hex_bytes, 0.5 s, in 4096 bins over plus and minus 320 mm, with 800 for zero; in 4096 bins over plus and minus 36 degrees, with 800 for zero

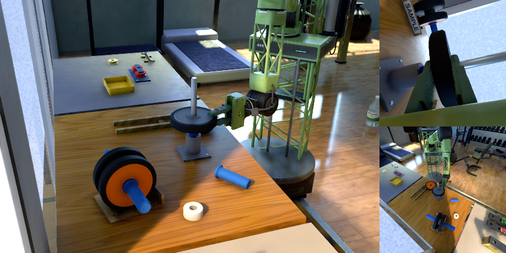R 64 538 1139, -79 1 -61, 0 -100 -1, 26. Base. Camera 664, 0 44 90, 100 -1 0

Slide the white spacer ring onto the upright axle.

800800800800800800A48800800800
